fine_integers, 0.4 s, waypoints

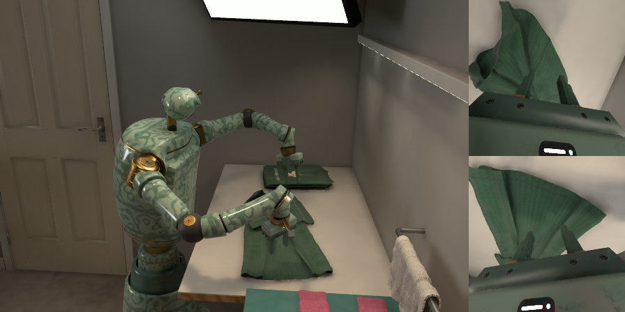R 583 -233 916, -6 25 -97, -65 -74 -15, 53. L 546 272 955, 20 -11 -97, 95 -24 22, 44. Base. Camera 829 -1546 1708, -27 90 -33, 96 29 -1
58282,-23327,91550,-27350,10107,2103,5302,54571,27245,95455,23139,17929,1270,4380,0,0,0

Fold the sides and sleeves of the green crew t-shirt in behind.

56329,-22066,93668,-27340,6784,2780,4707,57352,24347,95453,24960,15799,2467,4380,7,-21,3
